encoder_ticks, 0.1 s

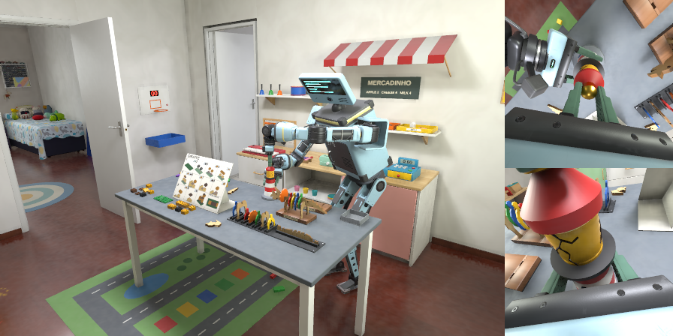R joints 50 21 -39 100 -135 41 -14, 566 -18 95, 57 70 -43, 78 -63 -1, 63. L joints 120 2 -93 65 -85 89 -145, 561 -24 220, 0 0 -100, 47 88 0, 24. Torso joints 416. Base. Camera 1330 1766 785, -33 -90 -29, -94 35 -3
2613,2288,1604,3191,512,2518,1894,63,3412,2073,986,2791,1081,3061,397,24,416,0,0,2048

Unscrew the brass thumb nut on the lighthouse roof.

2612,2288,1605,3191,510,2518,1896,55,3414,2072,983,2790,1084,3060,630,0,416,0,0,2048
